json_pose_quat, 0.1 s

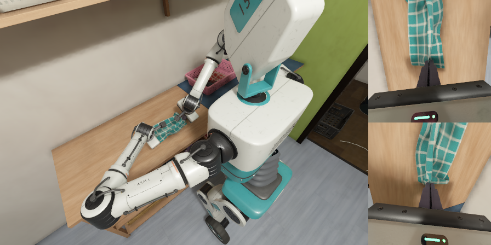R 439 18 39, 47 -15 -87, 88 -3 48, 2. L 450 256 40, 47 -18 -86, -88 -2 -47, 2. Base. Camera -118 419 773, 54 -38 -75, -66 -75 -9
{"right": {"position": [0.439, 0.018, 0.039], "rotation": [0.222, 0.706, 0.661, 0.125], "gripper": 0.002}, "left": {"position": [0.450, 0.256, 0.040], "rotation": [0.106, -0.675, 0.691, -0.238], "gripper": 0.002}, "base": [0.000, 0.000, 0.000]}

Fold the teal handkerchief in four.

{"right": {"position": [0.428, 0.018, 0.029], "rotation": [0.229, 0.704, 0.660, 0.129], "gripper": 0.000}, "left": {"position": [0.439, 0.257, 0.030], "rotation": [0.112, -0.674, 0.687, -0.246], "gripper": 0.000}}
